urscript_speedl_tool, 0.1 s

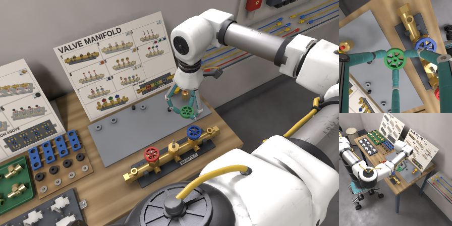R 38 636 469, 0 100 1, -47 0 -88, 41, tips 0 -28 199, 23 13 199, -23 14 199. Base. Camera 769, -3 81 59, 100 3 0

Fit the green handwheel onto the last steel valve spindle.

speedl(in_tool([0.019, 0.219, -0.012, 0.00, 0.00, 0.00]), a=5)
rq_move(216)
set_thumb([0.000, 0.000, 0.000])
set_index([0.000, 0.000, 0.000])
set_middle([0.000, 0.000, 0.000])
set_base([0.000, 0.000, 0.00])
